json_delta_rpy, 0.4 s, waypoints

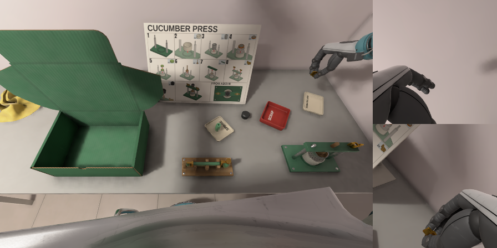R 512 -515 179, 1 0 -100, 100 -1 1, 6, tips 15 37 124, 20 56 125, 4 59 125. L 581 60 601, 42 -10 -90, -87 22 -43, 96, tips 15 12 123, 21 -106 124, 4 -106 125. Base. Camera 126 -9 560, 52 -6 -85, -12 -99 0

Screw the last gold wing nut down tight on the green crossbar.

{"right": {"position": {"x": -0.5, "y": 0.7, "z": 0.8}, "rotation": {"roll": -0.1, "pitch": 0.0, "yaw": 0.0}, "grip": 0.00, "thumb": {"thumb_x": 0.0, "thumb_y": 15.0, "thumb_z": -6.0}, "index": {"index_x": 0.0, "index_y": -8.0, "index_z": -3.0}, "middle": {"middle_x": 0.6, "middle_y": -6.7, "middle_z": -2.9}}, "left": {"position": {"x": -1.1, "y": 0.7, "z": 0.6}, "rotation": {"roll": -0.1, "pitch": -0.1, "yaw": 0.0}}, "base": {"forward": -27.6, "left": 43.2, "turn_left": -12.0}}
